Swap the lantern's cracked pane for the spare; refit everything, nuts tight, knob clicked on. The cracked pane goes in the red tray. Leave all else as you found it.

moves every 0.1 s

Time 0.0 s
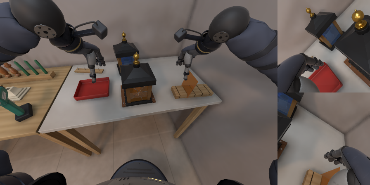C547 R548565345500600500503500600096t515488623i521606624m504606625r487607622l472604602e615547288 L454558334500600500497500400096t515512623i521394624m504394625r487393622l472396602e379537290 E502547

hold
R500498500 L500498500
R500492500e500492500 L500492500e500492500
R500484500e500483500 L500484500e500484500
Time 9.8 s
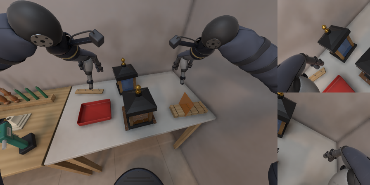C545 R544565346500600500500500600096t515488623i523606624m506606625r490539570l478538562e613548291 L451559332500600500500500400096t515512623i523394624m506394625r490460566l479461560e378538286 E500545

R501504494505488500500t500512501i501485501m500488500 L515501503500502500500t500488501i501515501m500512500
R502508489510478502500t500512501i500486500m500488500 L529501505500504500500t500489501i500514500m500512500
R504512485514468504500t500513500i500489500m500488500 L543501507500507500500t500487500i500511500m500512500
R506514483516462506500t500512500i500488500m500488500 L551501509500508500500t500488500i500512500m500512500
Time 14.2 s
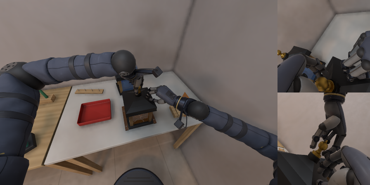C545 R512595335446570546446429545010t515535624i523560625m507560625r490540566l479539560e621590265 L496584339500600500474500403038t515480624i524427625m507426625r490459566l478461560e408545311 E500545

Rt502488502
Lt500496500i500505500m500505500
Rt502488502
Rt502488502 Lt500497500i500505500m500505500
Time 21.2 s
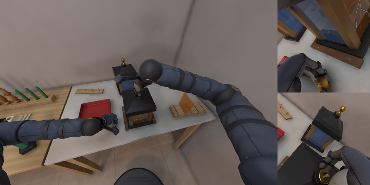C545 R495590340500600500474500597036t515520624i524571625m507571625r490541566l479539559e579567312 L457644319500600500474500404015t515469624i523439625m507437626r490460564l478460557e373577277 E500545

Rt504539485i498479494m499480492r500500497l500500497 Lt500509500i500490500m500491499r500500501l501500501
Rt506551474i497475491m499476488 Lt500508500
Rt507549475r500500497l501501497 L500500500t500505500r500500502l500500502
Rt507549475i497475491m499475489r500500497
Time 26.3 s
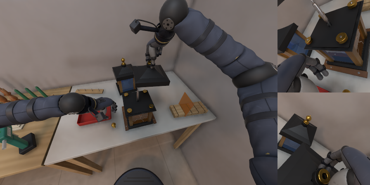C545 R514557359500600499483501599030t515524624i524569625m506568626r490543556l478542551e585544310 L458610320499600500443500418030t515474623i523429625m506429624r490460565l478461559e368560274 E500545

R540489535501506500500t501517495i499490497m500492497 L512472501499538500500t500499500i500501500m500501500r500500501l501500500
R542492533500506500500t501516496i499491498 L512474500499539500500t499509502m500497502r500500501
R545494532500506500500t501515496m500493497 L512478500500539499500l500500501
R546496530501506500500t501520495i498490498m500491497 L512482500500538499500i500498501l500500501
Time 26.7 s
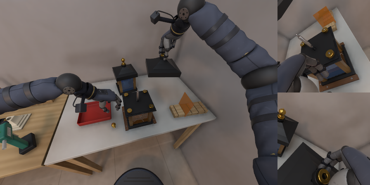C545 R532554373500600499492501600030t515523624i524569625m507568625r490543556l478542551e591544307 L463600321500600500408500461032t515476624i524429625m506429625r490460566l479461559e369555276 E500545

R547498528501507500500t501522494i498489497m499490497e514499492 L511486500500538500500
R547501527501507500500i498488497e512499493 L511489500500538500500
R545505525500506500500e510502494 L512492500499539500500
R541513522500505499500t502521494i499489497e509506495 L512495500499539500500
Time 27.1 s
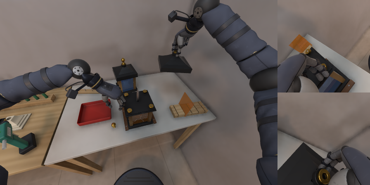C545 R551556384500600499502501600030t515524624i523569626m506568626r490543556l478542551e596544305 L468596321500600500401500516033t515477624i523429626m506429625r490460566l479461560e376555287 E500545

R536521518501505499500e511511494 L512498500500538500500
R532530514501504500500t502520495m500491497e512514495 L511500500500538500500
R527538510500504500500 L511500499500538500500
R524544507500503500500 L512500499500538500500
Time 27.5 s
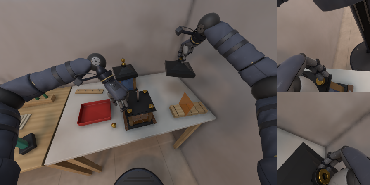C545 R564570390500600499508501600030t515524624i524569625m506568626r490543556l478542551e601550302 L473596321500600500425500566033t515477624i523429626m506429625r490460566l479461560e388557299 E500545

R521549505500503500500 L512502500500538500500e537501526
R520550505501503500500t501519495i498490497m500492497 L511502501500538500500e537498523
R520551504501503500500 L511502500500538500500
R520550504500503500500 L511502499500538501500
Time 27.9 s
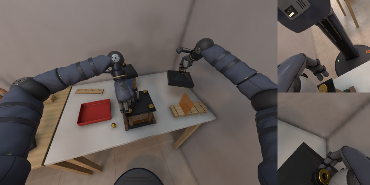C545 R573592392500600500512500599030t515523624i523569625m506568626r490543556l478542551e606560298 L478596321500600500472501596033t515477624i523429626m506429625r490460566l479461560e404558309 E500545

R520550504500503500500t502521494i499489497m500490496 L512502499501538501500
R520550505500503500500t502523493i499488497e504518494 L512503500501538500500e536466513
R520550505500503500500t502524493i499487497m500489496e502517495 L511503500500538500500e537449509
R518547504501503500500e500517496 L510502500500535500500e535454504
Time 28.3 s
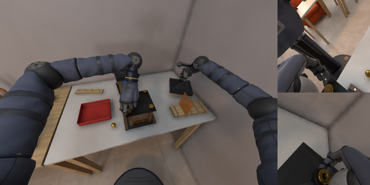C545 R582614395500600499516501599030t515524624i524569625m506568625r490543556l478542551e607568295 L483597321500600500528500596033t515477624i523429626m506429625r490460566l479461560e420546314 E500545

R513542502501502500500e499516497 L509502499500530500500e530476503
R507531501t502522494i498488497m500490497 L505501500500521500500e520490502
R502515501t501521494i498489497m500491497 L502501500500511500500
Rt501520495
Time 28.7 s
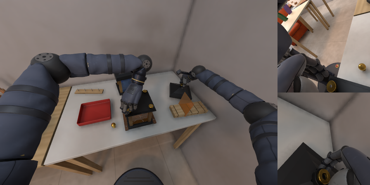C545 R585625395500600500517500599030t515524624i523569625m506568626r490543556l478542551e606574294 L485598321500600500551501586033t515477624i523429626m506429625r490460566l479461560e429540315 E500545

Rt501518495i499490497m500492497
R500498499
hold
Rt502520495m499491497
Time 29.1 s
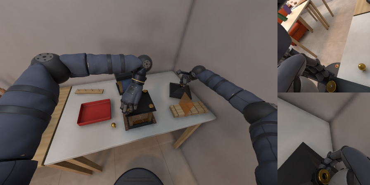C545 R585625395500600500517500599030t515523624i524569625m507568626r490543556l478542551e606574295 L485598321500600500552500586033t515477624i523429626m506429625r490460566l479461560e429540315 E500545

R500498499t502524493i498488497m499489496
R500498499t502525493i498487497
hold
Rt502524493
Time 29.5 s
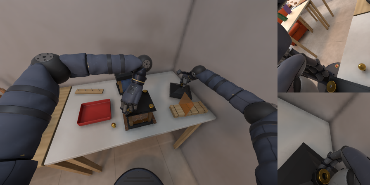C545 R585625395500600500517500599030t515524624i523569626m506568626r490543556l478542551e607574294 L485598321500600500552500586033t515477624i523429626m506429625r490460566l479461560e429540315 E500545

Rt502522493i499488496m500490496
Rt501519495i499489497m500491497 Lt500499500i500502500m500502500
R500502499500489500500i499490497 L499505499
R499507499501476499500t502521494i499489497 L498511499i500501500m500501500
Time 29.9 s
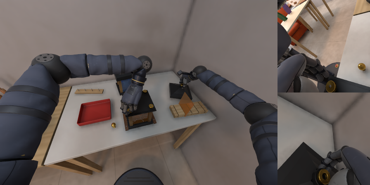C545 R585625395500600500511500599030t515524624i523569625m506568626r490543556l478542551e607574294 L485599321500600500552500586032t515477624i523430626m506430625r490460566l479461560e429541315 E500545

R501510499501469499500 L498514499
R500510499501468500500t501518496i499490498m500492497 L499513499t500498500i500503500m500503500
R500506500501477501500t500507499i499496499m500497499 L500509499t500495500i500506500m500505500
R499502500501490500500t500499500i500501500m500501500 L500503500501500499500m500505500
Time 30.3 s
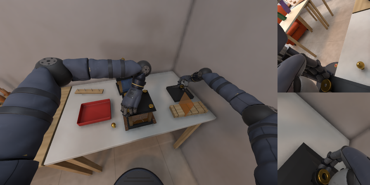C545 R585630395500600502469498595031t515523625i523569625m506568626r490543556l478542551e606576294 L484604321500600500552500586025t515474624i523434626m506434626r490460566l479461560e429544316 E500545

Rt500498500i500502500m500502500 Lt500495500i500505500m500505500
Rt500497500i500503500m500503500 Lt500496499i500503499m500502499
Rt500497500i500504500m500504500 Lt502477492i499512496m500511495r500500498l500500498
Rt500494500i500507500m500508500r500498503l501499503 Lt505461482i497519492m499517491r500500497
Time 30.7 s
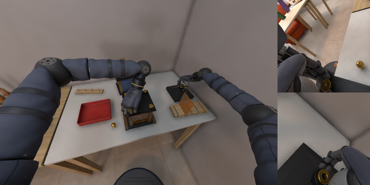C545 R585630395500600502469498595039t515519624i524574625m506573626r490543556l478542551e606576294 L485604321500600501552499586018t515470624i524438625m506438624r490460565l479461559e428544316 E500545

Rt500496500i500505500m500506500r500497504 Lt505464483l501500497
Rr500498506l501498506 L499500499t504465484i497518493m499516493r500500497
Rl500500504 Lt504467485m500515493r500500497l501499498
Rl500499502 Lt504469487i498517494m500514494l500500498
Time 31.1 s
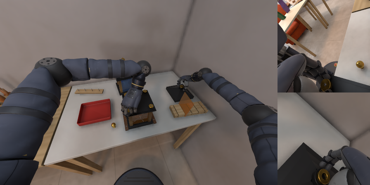C545 R585630395500600502469498595047t515516624i524578625m506578626r490540562l478540556e606576294 L485604321500600501552499586016t515470624i524438625m506439624r490460561l479460556e428544316 E500545

Rr500500502l500500502 Lt503474490i498513496m500511496r500500497l500500498
Rr500500502 Lt502482495i498509498m500507498l500500498
Rr500500502 Lt501491498i498505499m500503499r500499497l500499498
Rr500500502l501500501 Lt500499500i499501500m500499500r500499497l500499498
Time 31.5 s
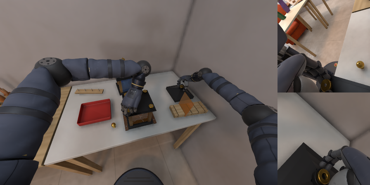C545 R585630395500600502469498595047t515516624i524578625m506578626r490540564l478540558e606576294 L484604321500600501552499586018t515471624i524438625m506438625r490459558l478460553e428544316 E500545

Rl501500501 Lr500499499
Lt500496499r500499501l500500501
Rr500500501 Lt501491498i499503499m500503499r500499502
Rl500499501 Lt502484496i499507498m500506498
Lt502477492i499510496m500509496r500499499l501500499
Lr499499498l500499498
Lt502478493i498511497m500509497
Lt502476492i498512497m500510497r500499498
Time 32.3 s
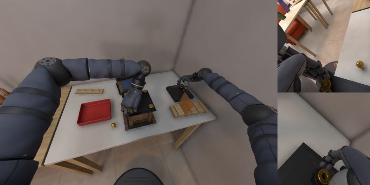C545 R585630395500600502469498595047t515516624i524578625m506578626r490540566l478539560e606576294 L484604321500600501552499586017t515471624i524438625m506438625r490457557l478458552e428544316 E500545

Lt502476491i498513496m500510496l500500499
Lt502478493i498511497m500509497r500499498
Lt501487496i498506498m500505498r500499498l500499498
Lt500496499i499502499m499500500r499499498
R499500499 Lt500496499i499501499r500501501l501500501
Lr500502504l501502503
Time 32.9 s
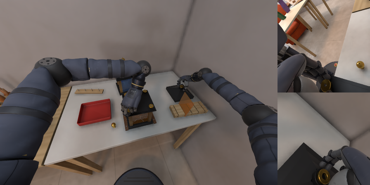C545 R585629395500600502469498595047t515516624i524578625m506578626r490540566l478539560e606576294 L484604321500600501552499586019t515472624i524438625m506438625r490456555l478458550e428544316 E500545

Lt501490498i499504499m500503499l501502504
Lt502483495i499508498m500506497l501501502
L500500500500492500500t503476492i498512497m500510496r500500499
L500500500500472500500m500509496l500499498e484500497
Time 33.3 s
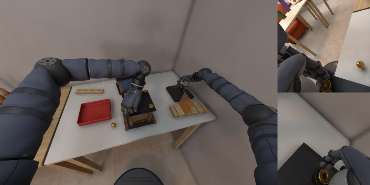C545 R584630395500600502469498595047t515516624i524578625m506578626r490540566l478539560e606576294 L484604321500600501548499588018t515471624i524438625m506438625r490458559l479460553e428544316 E500545

L500500499500455500500t502480494i498510497m500508497r500499498
L500501499500448499500t502484495i499508497m500506497r500499498e463500491
L500501500500447499500t503485496i499507498m500506498
L500500500500447499500t503488497i499505499m500504499l500499499e458498485
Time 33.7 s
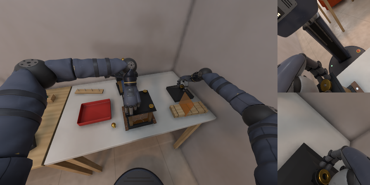C545 R585630395500600502469498595047t515516624i524578625m506578626r490540566l478539560e607576294 L485604321500600501479499598017t513471624i524439625m506438625r490457556l478459551e414544313 E500545

L500500500500447499500t504489498i498504499
L499501500500447499500t503488497i498505498e457493478
L499501499500447499500t503490498m500504499
R500500500 L499501499500447499500t502493498i499504499m500502499e466480474
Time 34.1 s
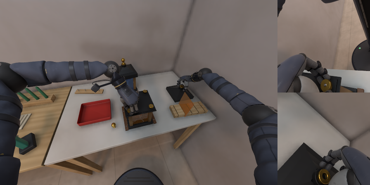C545 R585630395500600502469498595047t515516624i524578625m506578626r490540566l478539560e606577294 L485604321500600500422499563018t515471624i524438625m506438625r490457556l478458551e397541304 E500545

L499501499500450499500t502492498m500503499r500501501l501501501
L499501499500457499500t503489497i499505498m500504498r500500501
L500501499500464500500t503486497i499508498m500507498e499462485
L500501500501468500500t504484495i499509497m500508497
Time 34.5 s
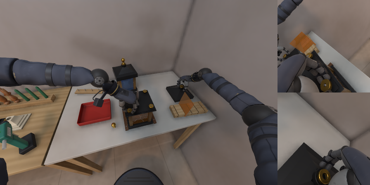C545 R585630395500600502469498595047t515516624i524578625m506578626r490540566l478539560e607577294 L485604321501600500400501493018t514471624i524438625m506437625r490457557l478459552e391529296 E500545

L500500499501474501500t504482494i499510497m500509497r500500499e522449489
L500501499500480501500t503483495i498509497m500507497
L499501499500482501500t503485496i498508498l500499499e526463493
L499501498500483501500t503486496i498507498m499506498e515480496
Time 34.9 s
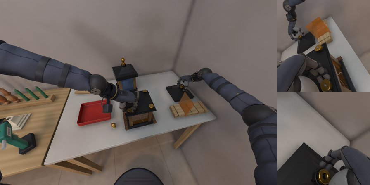C545 R585630395500600502469498595047t515516624i524578625m506578626r490540566l478539560e606576294 L484604321500600500408500460018t515471624i524438625m507438625r490457556l478459551e400510292 E500545

L499501498500483501500e498503501
L500501498500478500500t504487497e484526508
L499501499500468500500i499507498e483539514
L499501500501459500500t505488497
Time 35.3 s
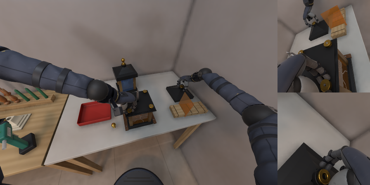C545 R585630395500600502469498595047t515516624i524578625m506578626r490540566l478539560e607577294 L485604321501600499427500432018t514470624i524438626m506437625r490457556l478458551e396518294 E500545

L500501500501453501500t504491498i499506498m500505498
L501501499500449501500t502494498i499506498m501504498e540500524
L500501500500447501500l500501501
L500501500500447501500t502491498i499507498m500505498e556494521
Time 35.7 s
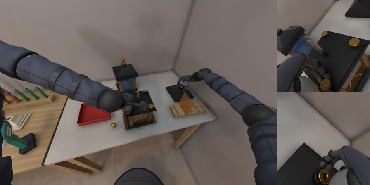C545 R585630395500600502469498595047t515516624i524578625m506578626r490540566l478539560e606577294 L484604321501600500490500400019t515471624i524438625m506437625r490457556l478458551e408520303 E500545

L500500499500447501500t502485496i498508498m499507498r499500501
L500500499500446502500t503477493i498511497m499510497l501500500
L500501499500446502500t503477492i498513496m500511496e545507513
L500501500500447501500t503479493i498512496m500509496r500500499e540502507
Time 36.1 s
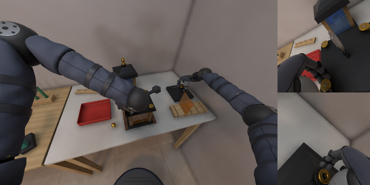C545 R585630395500600502469498595047t515516624i524578625m506578626r490540566l478539560e606576294 L484604321501600500556499417017t516470624i524438626m506438625r490457557l478459552e429521310 E500545

L500501500499447501500t502483495i498510497m500507497
L500501499499449501500t502486496i498508497m500506498r500499499e529498501
L500501499499458501500t502488497i498507498m500504499e539469484
L500501499499468501500t502490498i499506498e545454472
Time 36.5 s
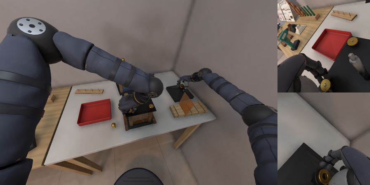C545 R585630395500600502469499595047t515516624i524578625m506578626r490540566l478539560e607577293 L485604321501600500599499483018t515471624i524438625m506438625r490457556l478459551e443516308 E500545

L500500499500473500500t502492498i499504499m500503499e543462472
L500500499500475500500e537475477
L500500500499482500500t500496499i499503499m500501499e525487484
L500500500499492500500t499500500i500501500m499500500
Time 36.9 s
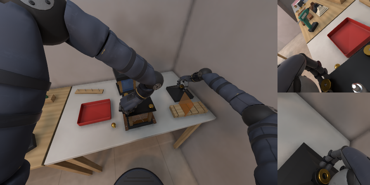C545 R584630395500600502469498595047t515516624i524578625m506578626r490540566l478539560e606577294 L484604321500600501598500518019t516471624i524437626m506438625r490457556l478459551e457504298 E500545

Lt499502500i500499500m500499500
Lt500503500i500497500m500497500
L500500500t500504500i499496500m500496500
Lt500505500i499493500m500494500r500502502l500501502
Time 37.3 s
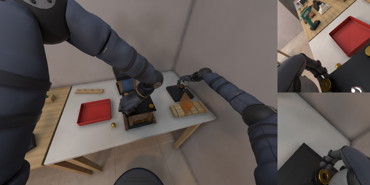C545 R585629395500600502469498595047t515516624i524578625m506578626r490540566l478539560e606576294 L485604321500600500598500519023t515474625i524435626m506436625r490457556l478459551e458504298 E500545

Lt500503500r500501503l501503503
Lt500501500r500502507l500502505
Lt500499500i501500500r500500504
Lr500500502l501500503
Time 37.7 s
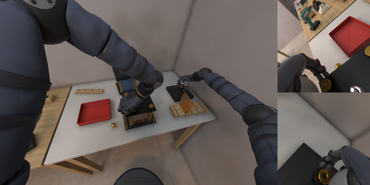C545 R585629395500600502469498595047t515516624i524578625m506578626r490540566l478539560e606576294 L485604321500600500598500519032t515477625i523429626m506430625r490459562l478461556e458504298 E500545

L499500499500513500500i500501500r500500502l501500502e491501504
L499500499500534500500e475508512
L499500500500549500500r500500502l500500502e462515518
L499500500500553500500r500500502e457520519
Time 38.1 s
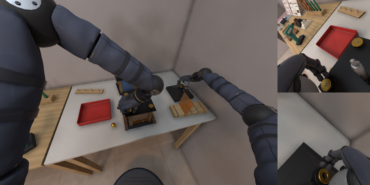C545 R584630395500600502469498595047t515516624i524578625m506578626r490540566l478539560e606577294 L484604321500600500597500477031t515476625i523430626m506430625r490459564l479461558e448507302 E500545

L500500500501553500500e455523516
L501500500501552500500r500501501e454523512
L501500500501552500500r500501501e450524508
L500500500500552500500
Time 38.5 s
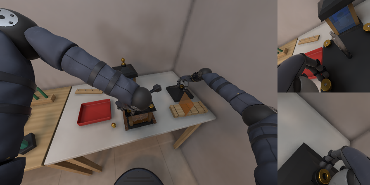C545 R584630395500600502469498595047t515516624i524578625m506578626r490540566l478539560e606577294 L484604321500600500553500415031t515476625i523430626m506430625r490459566l478461559e428517307 E500545

L499500500500552499500
L500500500501553499500
L500500500501553500500e447506480
L499500500500553500500
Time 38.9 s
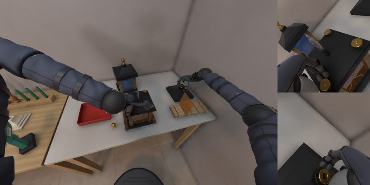C545 R585630395500600502469498595047t515516624i524578625m506578626r490540566l478539560e606577294 L485604321500600500479500402031t515476625i523430626m506430625r490460566l478461559e407520302 E500545

L499500500500549500500e459502477
L499500501500544499500
L500500500499540500500
L500500501499533500500e499485490
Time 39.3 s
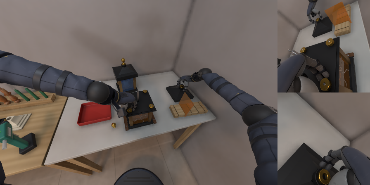C545 R585630395500600502469498595047t515516624i524578625m506578626r490540566l478539560e607577294 L484604321499600500423499437031t515476625i523430626m506430625r490460566l478461559e395519294 E500545

L501500502500527499500e501491495
L501500502500524499500e493510500
L500500501500524500500e484530505
L499500500500527500500e482545508
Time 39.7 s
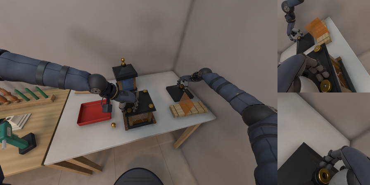C545 R584630395500600502469498595047t515516624i524578625m506578626r490540566l478539560e606576294 L485604321500600500405500470031t515476625i523430626m506430625r490460566l478461559e392522294 E500545

L498500500500532500500
L499500500500536500500
L501500500500541500500
L501501500500547500500e519527521
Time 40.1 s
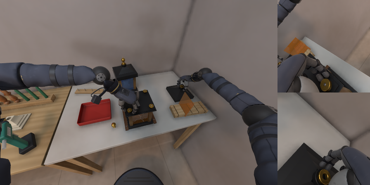C545 R585629395500600502469498595047t515516624i524578625m506578626r490540566l478539560e607576294 L484604321500600500402500521031t515476625i523430626m506430625r490460566l478461559e390539299 E500545

L501501500500552500500
L501500500500553500500e537513525
L500500500500553500500
L500500500501553500500e544502521
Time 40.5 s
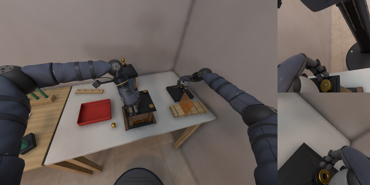C545 R585630395500600502469498595047t515516624i524578625m506578626r490540566l478539560e606577294 L485604321501600500436500577031t515476625i523430626m506430625r490460566l478461559e404547309 E500545

L500501500501554501500
L500500500501553502500t500499500i500502500m500501500e545497515
L500500500501553501500t500494500i500506500m500505500
L500500501501553501500e539485507
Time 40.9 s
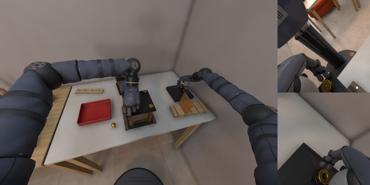C545 R585630395500600502469498595047t515516624i524578625m506578626r490540566l478539560e606576294 L484604321502600500518500598028t515475625i523433626m506432625r490460566l478461559e421547315 E500545

L500501501501540501500t500495500m500505500
L500500500502519502500t500494498i500503499m500501499e515489501
Lt501485495i499507497m500505497r500500497l501499498
Lt501477492i499510496m500508496
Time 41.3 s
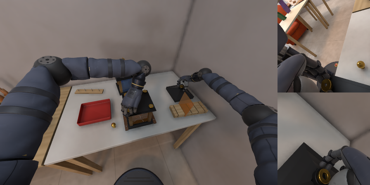C545 R584630395500600502469498595047t515516624i524578625m506578626r490540566l478539560e606577294 L485604321500600500552500586020t516472624i523436625m506437624r490460565l479461559e429542316 E500545

Lt502473490i498512496m500509496r500500497l501499497
L499500499500486500500t503466485i498516494m499512495r500500497
L499500499500465500500l500500498e478501496
L499499499500451500500t504466485i497518494m499513495r500500497l500500498
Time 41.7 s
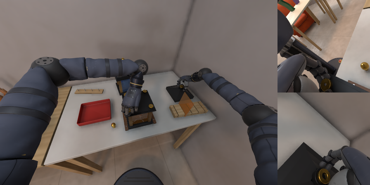C545 R584630395500600502469498595047t515516624i524578625m506578626r490540566l478539560e606576293 L484604321500600500531500595016t515469624i524437625m505438623r490460562l479460556e425543315 E500545

L499499499500447500500t504469487i497516494m500512495l500500498e461500490
L499500498500447500500t504473490i497514496m501510496r500499497l500499498
L500500499501446500500t504479493i498510497m501507498l500499498e456495483
L500500499500446500500t504484495i499507498m501504498r500499497l500499498
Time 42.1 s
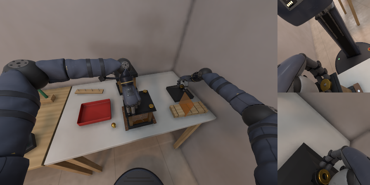C545 R585630395500600502469498595047t515516624i524578625m506578626r490540566l478539560e606576294 L485604321500600500456499590017t514470624i523438625m506438624r490459558l478459553e409543310 E500545

L499500499500446499500t504488497i499505498m500502499l500499498e456491476
L499500499500446499500t503491498i499503499m500501500r500499498e461484474
L499500499500446500500t503494499i499503499m500501500
L500500499500451499500t504490498i499505499m500504499r499499500e479472477
